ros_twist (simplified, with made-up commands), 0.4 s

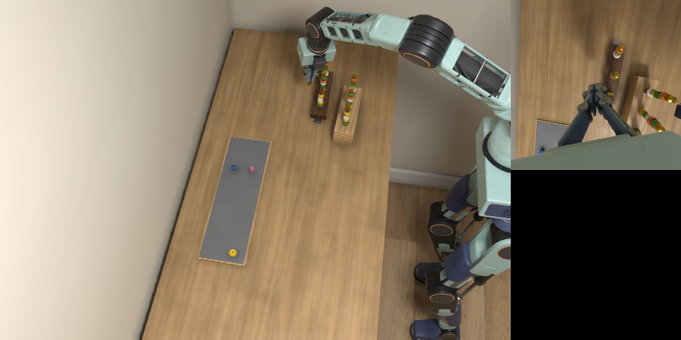R 587 -253 135, 11 -24 -96, -93 -38 -1, 0. Base. Camera 483 1000 1468, 13 -55 -83, -98 -18 -3

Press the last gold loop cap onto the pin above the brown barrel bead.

twist: {linear: {x: -0.070, y: 0.033, z: 0.042}, angular: {x: 0.00, y: -0.01, z: -0.67}}
gripper: {position: 0.000}
cmd_vel: {linear: {x: 0.000, y: 0.000}, angular: {z: 0.000}}
